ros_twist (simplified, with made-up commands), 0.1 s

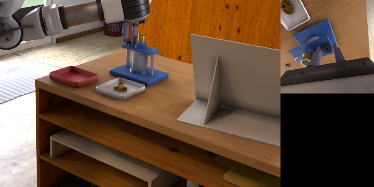R 727 194 131, -1 0 -100, -30 95 0, 35. Base. Camera -37 -1320 608, 44 81 -38, 89 -45 7

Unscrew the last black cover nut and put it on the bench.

twist: {linear: {x: 0.000, y: 0.000, z: 0.000}, angular: {x: -0.04, y: 0.02, z: -2.28}}
gripper: {position: 0.035}
cmd_vel: {linear: {x: 0.000, y: 0.000}, angular: {z: 0.00}}
